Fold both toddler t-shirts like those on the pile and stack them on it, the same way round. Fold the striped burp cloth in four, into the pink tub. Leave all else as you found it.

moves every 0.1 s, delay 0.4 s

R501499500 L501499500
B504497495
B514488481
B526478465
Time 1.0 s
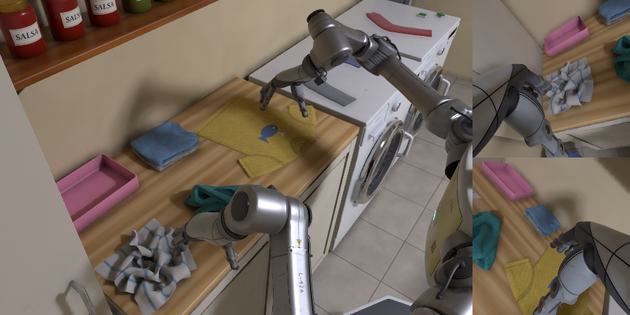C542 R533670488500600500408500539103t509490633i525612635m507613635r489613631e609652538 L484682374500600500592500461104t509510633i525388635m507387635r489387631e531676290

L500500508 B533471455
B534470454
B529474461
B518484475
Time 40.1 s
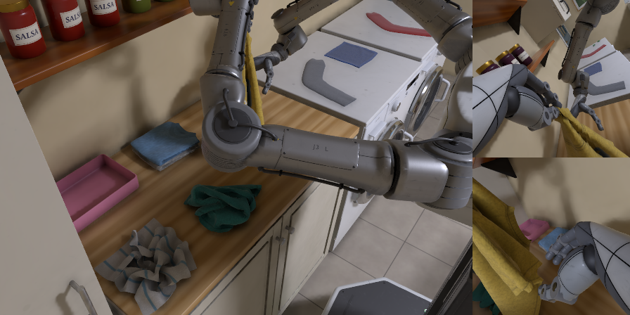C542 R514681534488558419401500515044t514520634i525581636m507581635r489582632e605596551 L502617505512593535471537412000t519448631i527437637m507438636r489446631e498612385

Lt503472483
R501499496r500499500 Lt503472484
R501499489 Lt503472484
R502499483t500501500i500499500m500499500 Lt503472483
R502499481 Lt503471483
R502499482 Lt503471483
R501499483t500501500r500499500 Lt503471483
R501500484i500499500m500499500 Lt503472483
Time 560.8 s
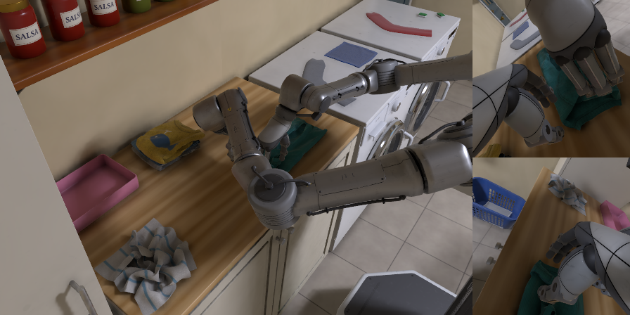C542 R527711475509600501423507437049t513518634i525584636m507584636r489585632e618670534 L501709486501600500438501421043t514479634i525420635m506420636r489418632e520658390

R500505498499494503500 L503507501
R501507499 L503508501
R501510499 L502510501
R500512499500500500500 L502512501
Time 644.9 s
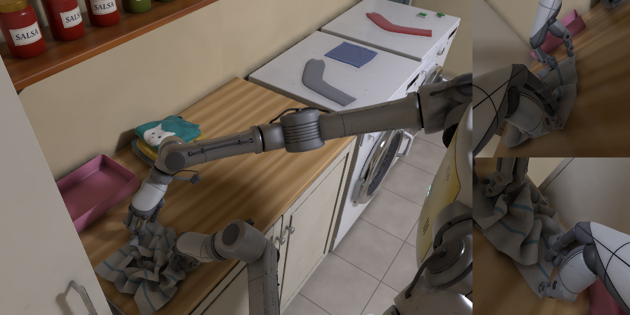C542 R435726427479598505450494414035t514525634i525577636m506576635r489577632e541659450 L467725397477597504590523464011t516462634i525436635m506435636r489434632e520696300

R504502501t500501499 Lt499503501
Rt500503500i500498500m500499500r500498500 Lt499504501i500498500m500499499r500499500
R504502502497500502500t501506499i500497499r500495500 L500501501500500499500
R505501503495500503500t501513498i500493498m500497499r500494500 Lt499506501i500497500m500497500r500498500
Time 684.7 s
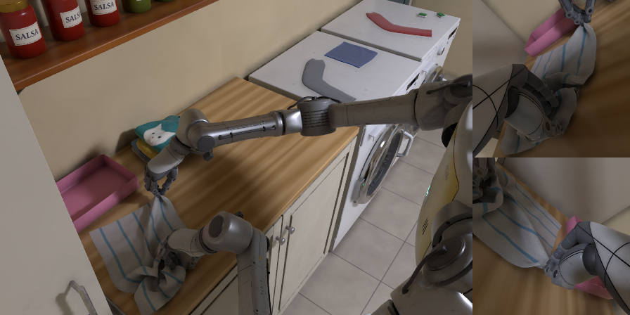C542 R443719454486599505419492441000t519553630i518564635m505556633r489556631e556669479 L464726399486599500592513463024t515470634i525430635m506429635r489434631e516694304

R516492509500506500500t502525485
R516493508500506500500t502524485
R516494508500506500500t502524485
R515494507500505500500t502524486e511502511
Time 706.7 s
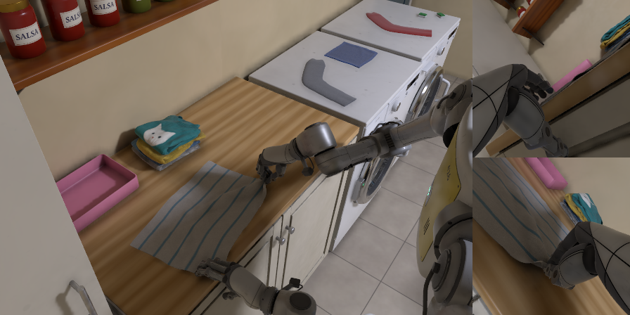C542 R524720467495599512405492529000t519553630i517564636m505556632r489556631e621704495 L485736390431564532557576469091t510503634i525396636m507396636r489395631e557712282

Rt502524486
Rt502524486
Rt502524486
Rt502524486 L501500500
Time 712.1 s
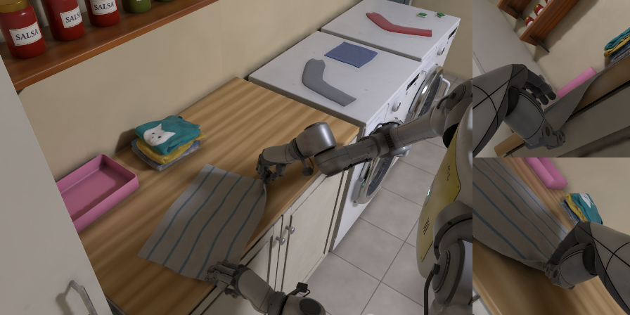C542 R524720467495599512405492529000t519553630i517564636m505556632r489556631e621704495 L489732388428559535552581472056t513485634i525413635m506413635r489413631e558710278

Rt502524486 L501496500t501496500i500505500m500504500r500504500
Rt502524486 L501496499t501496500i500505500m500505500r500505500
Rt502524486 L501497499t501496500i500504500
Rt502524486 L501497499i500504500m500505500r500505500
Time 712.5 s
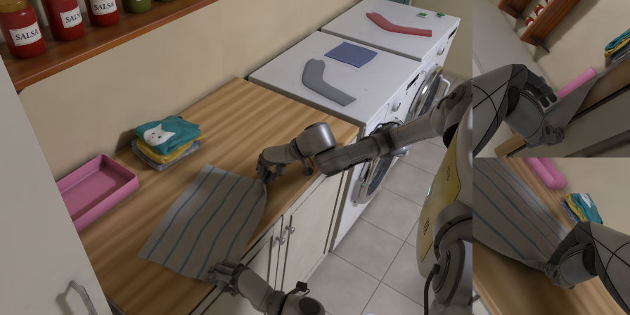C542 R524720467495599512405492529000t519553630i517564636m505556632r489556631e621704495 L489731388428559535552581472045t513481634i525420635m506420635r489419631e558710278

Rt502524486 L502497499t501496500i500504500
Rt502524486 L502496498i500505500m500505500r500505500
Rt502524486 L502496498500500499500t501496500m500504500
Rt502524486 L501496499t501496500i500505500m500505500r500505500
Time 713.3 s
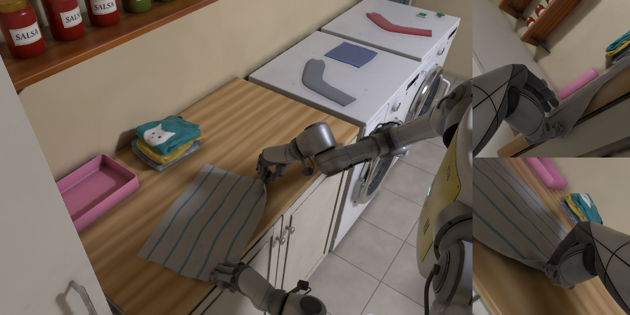C542 R524720467495599512405492529000t519553630i517564636m505556632r489556631e621704495 L490729387428560535553580472024t515472634i525431636m506431635r489430631e559710277

Rt502524486 L502498498500500499500t501494500i500503500
Rt502524486 L502498498t501494500i500504500m500505500r500504500
Rt502524486 L502497499t501495500i500506500m500505500r500506500
Rt502524486 L502497499t501494500i500506500m500505500
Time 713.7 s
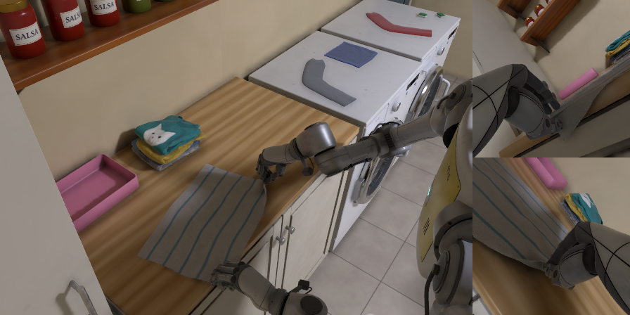C542 R524720467495599512405492529000t519553630i517564636m505556632r489556631e621704495 L490728386428560535553580471014t516467635i525436636m506436635r489435632e559709277

Rt502524486 Lt501495500m500504500r500505500
Rt502524486 Lt501495500
Rt502524486 Lt501494498i499504498m500502499
Rt502524486 Lt502483494i498510496m500505498
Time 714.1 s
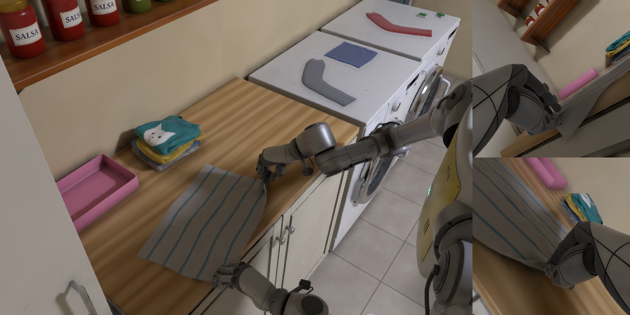C542 R524720467495599512405492529000t519553630i517564636m505556632r489556631e621704495 L490727386429561535554579471002t517460635i525442636m506442636r489442632e559709276

Rt502524486 Lt503473487i496516493m500508496
Rt502524486 Lt502479491i497513495m500506497
Rt502524486 Lt501490496i499509497m500502499
Rt502524486 Lt500500499i502504498m499500500
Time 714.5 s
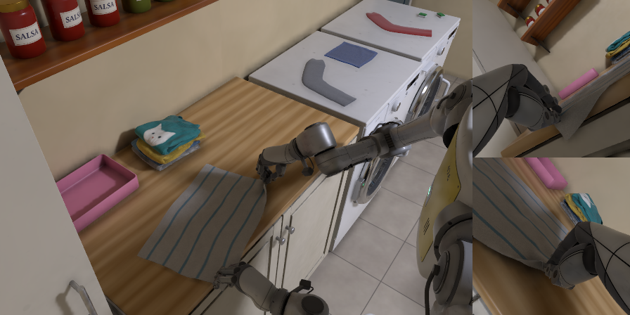C542 R524720467495599512405492529000t519553630i517564636m505556632r489556631e621704495 L490727386429561535554579471000t518455634i525445635m506445635r489445632e559709276

Rt502524486 Lt500501499i500502499m499499500
Rt502524486 Lt500499499i500502499
Rt502524486 L501499500499500499500r500499500
Rt502524486 L499497500498500497500t500501500i500499500m501498500r500498500
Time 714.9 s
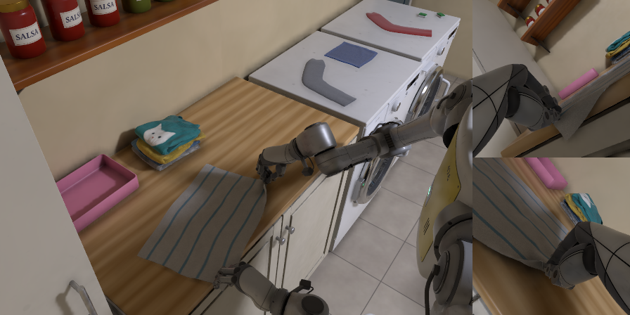C542 R524720467495599512405492529000t519553630i517564636m505556632r489556631e621704495 L490727386429561535554579471000t518453634i525444636m507447635r489445632e559709276

Rt502524486 L497494501498500495500t500503500i500497500m501496500r500496500
Rt502524486 L496494502498500495500t499508501i501491501m500491501r500492500
Rt502524486 L497495502497500495500t499504501i500496500m500496501r500496500
Rt502524486 L497495502497500494500t499505501i500495500m500495501r500495500
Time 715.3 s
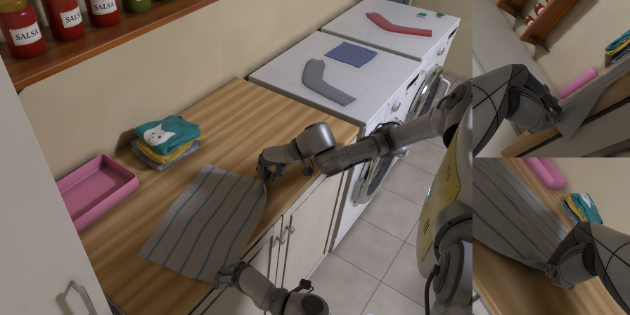C542 R524720467495599512405492529000t519553630i517564636m505556632r489556631e621704495 L490727386430562534555578470000t518455633i525444636m506446635r489445632e559709276

Rt502524486 L497495501497501494500t500502500m500498500
Rt502524486 L497496501497501495500t499504500i500495500m500494500r500495500
Rt502524486 L497496501497500495500t500501500i499500500m500498500r500499500
Rt502524486 L497497501497500495500t500503500i499497500m500496500r500497500
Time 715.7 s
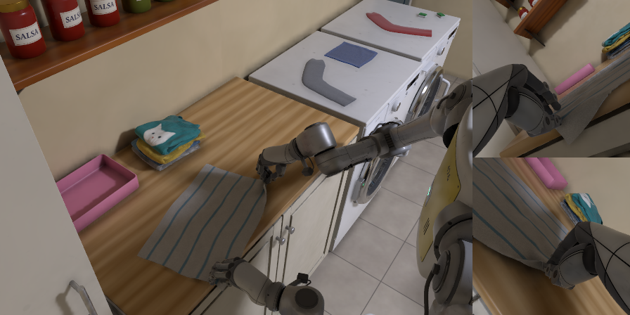C542 R524720467495599512405492529000t519553630i517564636m505556632r489556631e621704495 L489725386435569532561572467006t517461634i525438636m507439635r489438632e557709277

Rt502524486 L498497501498500495500t500501500i500499500m500499500
Rt502524486 L498498501498500495500t499504500i500495500m500495500r500495500
Rt502524486 L498498501497500495500t500501500i500499500m500499500r500499500
Rt502524486 L499499501497500496500t499504500i500496500m500496500r500496500
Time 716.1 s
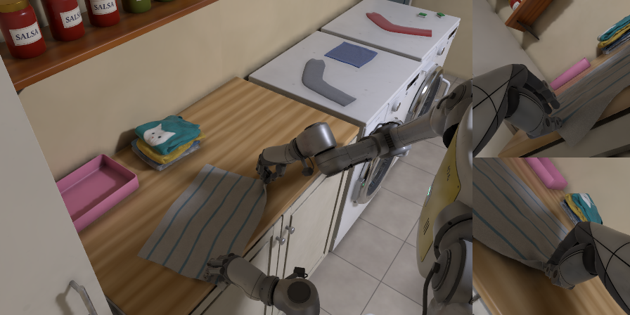C542 R524720467495599512405492529000t519553630i517564636m505556632r489556631e621704495 L487724387442576529566565464013t516464634i525435636m507435636r489435632e553708277

Rt502524486 L499500501498500497500t500501500i500499500m500499500r500499500
Rt502524486 L499501501499500497500t499504500i500496500m500496500r500496500
Rt502524486 L499501501499500497500t500501500i500499500m500499500r500499500
Rt502524486 L499502501498500497500t499504500i500496500m500496500r500496500
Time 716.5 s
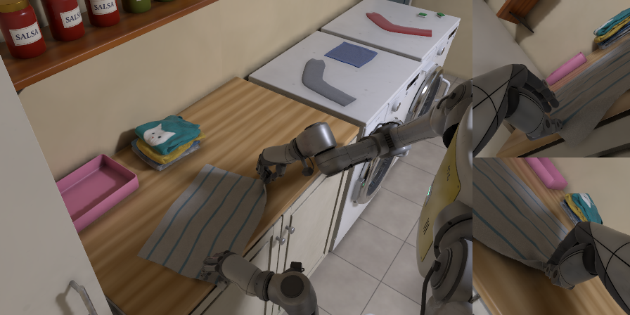C542 R524720467495599512405492529000t519553630i517564636m505556632r489556631e621704495 L486724387448581527571559461019t516467634i525432636m507431635r489431632e549706278

Rt502524486 L499502501498500497500t500501500i500499500m500499500r500499500
Rt502524486 L499502501498500497500t499504500i500496500m500496500r500496500e492496502
Rt502524486 L499503501t499507500i500494500m500494500r500494500e493496502
Rt502524486 L499503500499500499500t498510500i500491500m500491500r500491500e496499502
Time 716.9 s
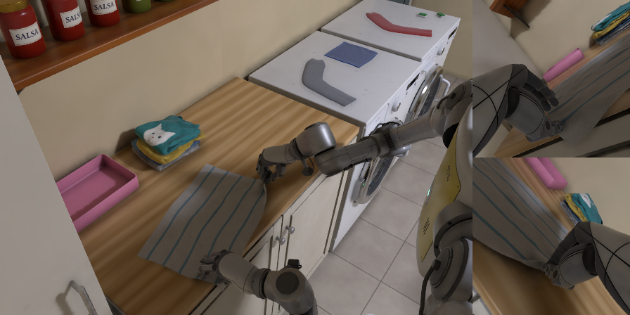C542 R524720467495599512405492529000t519553630i517564636m505556632r489556631e621704495 L486725388451584525573555460025t515470634i525428636m507428636r488428632e547706279

Rt502524486 L499502500t500500499i500501500m500501500r500501500e498501502
Rt502524486 L499502501t500500499i500500499m500500499r500500499e499501502
Rt502524486 L499503501t500501500i500499500m500499500r500499500e500501502
Rt502524486 L499503501t499506500i500493500m500493500r500493500e500501502
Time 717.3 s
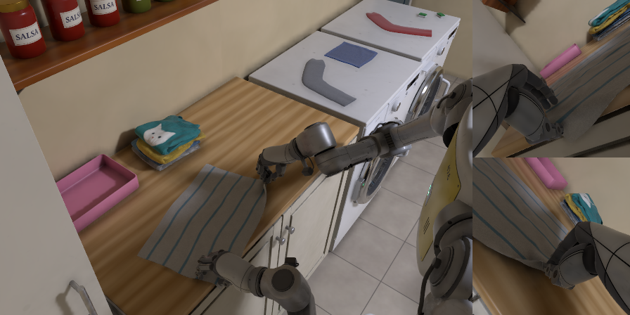C542 R524720467495599512405492529000t519553630i517564636m505556632r489556631e621704495 L485727388454586523575551458037t514476634i525423636m507422636r488422632e544705280

Rt502524486 L499503501e499501502
Rt502524486 L499503501m500497500e499501502
Rt502524486 L499503500e500501502
Rt502524486 Le500500501
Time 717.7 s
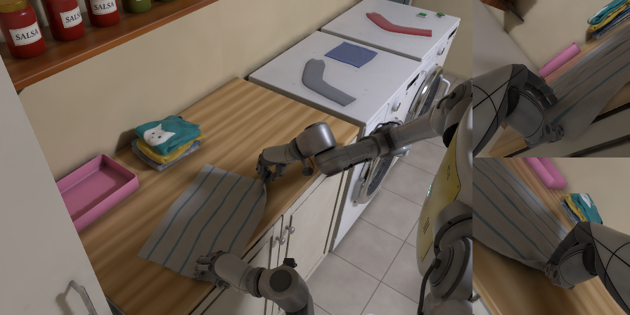C542 R524720467495599512405492529000t519553630i517564636m505556632r489556631e621704495 L484728389455586523576550458042t514478634i525420635m507420635r488419631e544705281

Rt502524486
Rt502524486
Rt502524486
Rt502524486 Lt500499500i500501500m500501500r500501500
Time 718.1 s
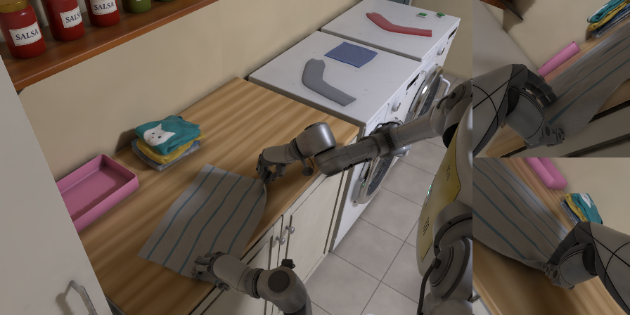C542 R524720467495599512405492529000t519553630i517564636m505556632r489556631e621704495 L483730389455586523576550458050t513482634i525416636m507416635r488415631e544705281

Rt502524486 L500500500
Rt502524486 Lr500502500
Rt502524486 L500500500t500495500i500503500m500501500r500505500
Rt502524486 L500500500t501491499i500505499m500502499r500506500
Rt502524486 Lt501486498i500508499m500504499
Rt502524486 Lt501487498i499507499m500505499r500504500
Rt502524486 L501499500t501488498i499506499m500504500
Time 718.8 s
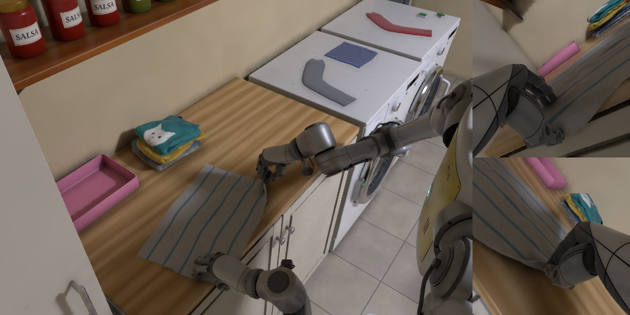C542 R524720467495599512405492529000t519553630i517564636m505556632r489556631e621704495 L483730389455586523576550458049t513481634i525417636m507417635r488417631e544705281

Rt502524486 Lt501488498i500505499m500504500r500503500
Rt502524486 Lt501488498i500505499m500504500r500503500
Rt502524486 Lt501488498i500505500
Rt502524486 Lt501487498r500502500
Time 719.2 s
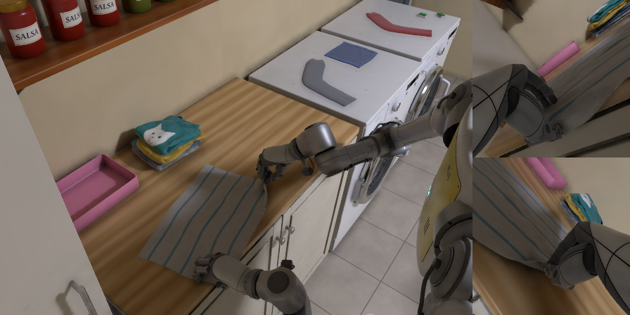C542 R524720467495599512405492529000t519553630i517564636m505556632r489556631e621704495 L483730389455586523576550458036t515475633i524423635m507421634r488423631e544705281

Rt502524486 Lt501487497i500505499m500504499r500502500
Rt502524486 Lt501486497i500506499r500502500
Rt502524486 L500500501t501486497m500504500
Rt502524486 Lt501486497r500501500
Rt502524486 L501499500t501486497i499505499r500501500
Rt502524486 L501499500t501486497i499505499m500503499
Rt502524486 L501498500t501486497m500503499r500502500
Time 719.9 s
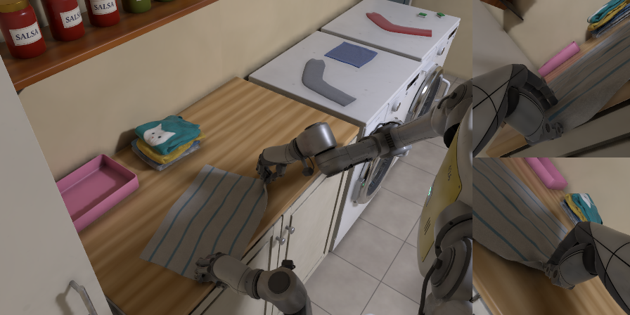C542 R524720467495599512405492529000t519553630i517564636m505556632r489556631e621704495 L483730389455586523575551458032t515474634i525426635m507425634r489428631e544705281

Rt502524486 L501498500t501487497i500504499
Rt502524486 L501497500t501487497m500502500
Rt502524486 L502497500t501488497i500503499r500501500
Rt502524486 L502497500t501488497m500502500r500501500
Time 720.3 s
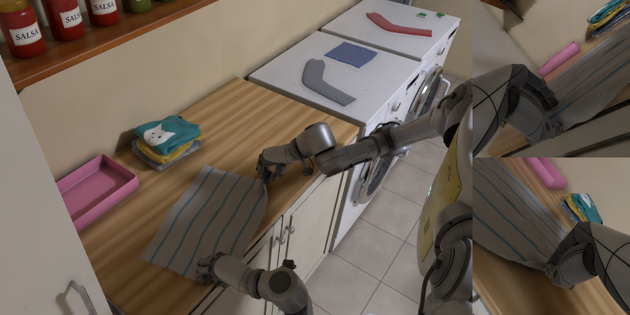C542 R524720467495599512405492529000t519553630i517564636m505556632r489556631e621704495 L484729389455586523575551458026t515471633i524430634m507427634r489429631e545705281

Rt502524486 L501496500t501489498i500502500r500502500
Rt502524486 L501496500t500490498
Rt502524486 L502497500t500490498i500502500m500501500r500502500
R501500500t502524486 L502497500t500490497i500502500m500502500
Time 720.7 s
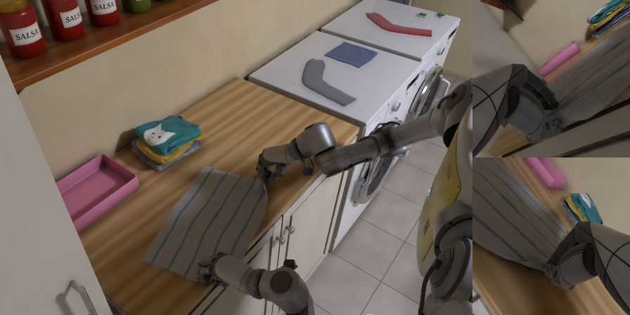C542 R524720467495599512405492529000t519553630i517564636m505556632r489556631e621704495 L485729388455586522576550458019t516467633i524433633m507430634r489431631e545705280

Rt502524486 Lt500490497i500502500r500502500
Rt502524486 L501497500t500491498i500502500m500502500
Rt502524486 L502497500t500491498m500502500r500502500
Rt502524486 L502497500t500491498i500502500
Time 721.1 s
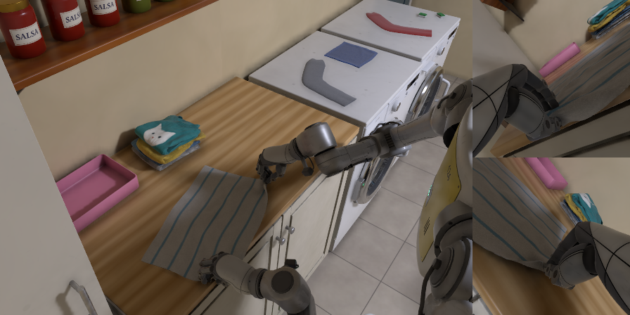C542 R524720467495599512405492529000t519553630i517564636m505556632r489556631e621704495 L485728388455586523576550458014t516464633i524435633m507431634r489433631e545705280

Rt502524486 L502497500t500492498i500502500m500502500r500502500
Rt502524486 L502497500t500493498i500502500m500502500r500502500
Rt502524486 L502497499t500494498i500503499m500503499r500502500
Rt502524486 L503498499t499496499r500502500
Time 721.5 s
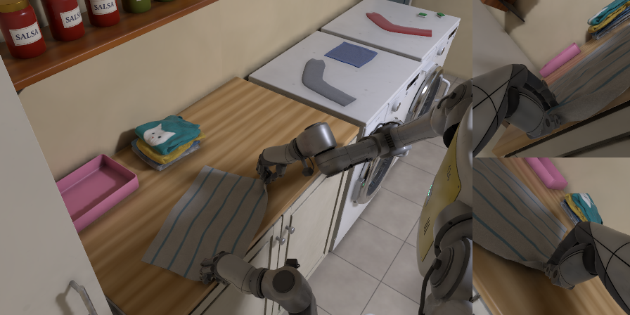C542 R524720467495599512405492529000t519553630i517564636m505556632r489556631e621704495 L486727388455586523576550458008t517460632i524438633m507434634r489435631e545705280

Rt502524486 L503498499t499496499m500502500r500502500
Rt502524486 L503497499t499496499i499503499
Rt502524486 L502497499t499496499i499504499
Rt502524486 Lt499495498m500502499r500501500
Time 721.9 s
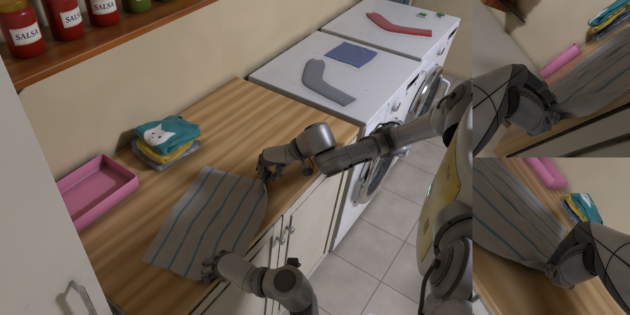C542 R524720467496599512405492529000t519553630i517564636m505556632r489556631e621704495 L486726387455586523576550458001t518454631i524439634m507436634r489438631e545705279

Rt502524486 Lt500495498
Rt502524486 Lt500495498i500505499r500501500
Rt502524486 Lt500495499
Rt502524486 Lt500495499
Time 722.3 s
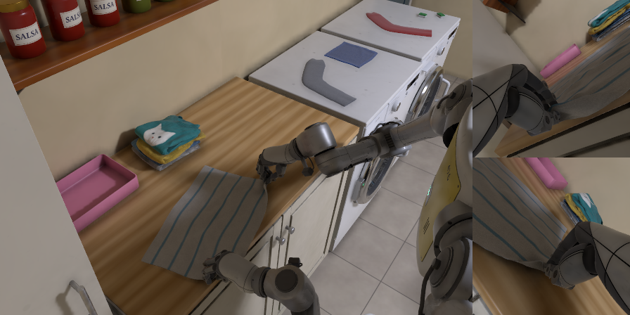C542 R524720467495599512405492529000t519553630i517564636m505556632r489556631e621704495 L487725387455586523576550458000t518454631i524438634m507437634r489440631e545705279

Rt502524486 Lt500494498m500502500r500501500
Rt502524486 Lt500494498i499505498m500503500
Rt502524486 Lt500494498r500501500
Rt502524486 Lt500494498i499506498r500501500
Rt502524486 Lt500493497
R501498500t502524486 L501498500t500488495i499509497m499504498
R500495500t502524486 L500495500500499499500t502477489i498515494m499508497e492497502
R499492501t502524486 L499491500499499497500t503471485i497519492m499510496e488495503
R498491501499501499500t502524486 L498490500498499496500t503471484
R498491501t502524486 L498490500498499496500t503470484i496520491r500501500
R497491502499500499500t502524486 L498490500498499497500t503472484i496521491m500508496r500502500
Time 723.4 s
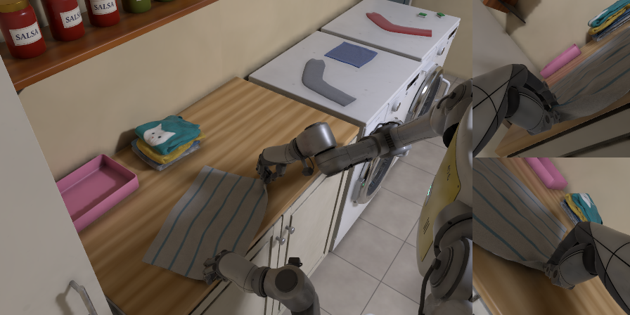C542 R524720467496599512405492529000t519553630i517564636m505556632r489556631e621704495 L487725387455586523576550458000t518454632i525439635m506439634r489442631e545705279

R496491502499500499500t502524486 L497490501498499497500t503472484
R496491502499501499500t502524486e489493505 L497490502498499497500t503472484i499523490
R496491502499501499500t502524486e490493504 L496490502498499497500t503472484m500507496
R495492503t502524486 L496490501498499497500t503472485
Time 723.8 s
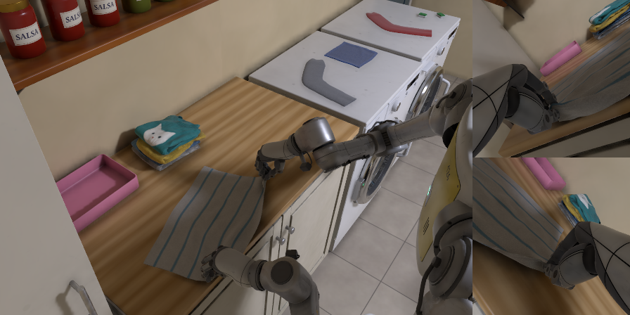C542 R523716467497599511405493530000t519553630i517564636m505556632r489556631e618703496 L486721387460589520579545458000t519451631i523437635m506442634r489442631e541703280

R495492503499500499500t502524486 L496491501498499496500t503472485
R494491503499500498500t502524486 L495491501498499496500t503472485
R493491503t502524486 L494491502497499496500t503473485m500506497
R491491504499501499500t502524486 L493490502497499495500t503473485
